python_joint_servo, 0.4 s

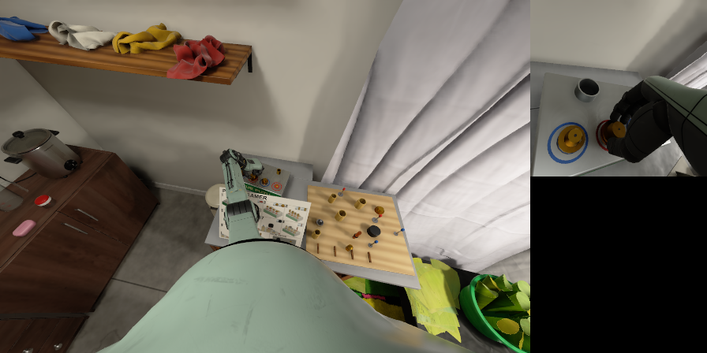R joints -11 38 47 -36 -76 81, 758 41 892, 1 0 -100, 45 -89 1, 32, tips 17 31 148, 31 78 150, 8 85 150, -13 52 68. Torso joints 774. Base. Camera 104 30 1747, 59 -6 -80, -7 -100 2
arm.servo_j([-0.197, 0.661, 0.815, -0.626, -1.322, 1.413])
arm.gripper.move(0.032)
arm.move_thumb(0.017, 0.031, 0.148)
arm.move_index(0.031, 0.078, 0.150)
arm.move_middle(0.008, 0.085, 0.150)
arm.move_ring(-0.013, 0.052, 0.068)
torso.move(0.774)
base.move(0.000, 0.000, 0.000)

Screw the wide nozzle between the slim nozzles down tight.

arm.servo_j([-0.137, 0.508, 1.081, -0.471, -1.147, 0.904])
arm.gripper.move(0.040)
arm.move_thumb(0.018, 0.027, 0.148)
arm.move_index(0.031, 0.084, 0.150)
arm.move_middle(0.008, 0.089, 0.150)
arm.move_ring(-0.013, 0.051, 0.071)
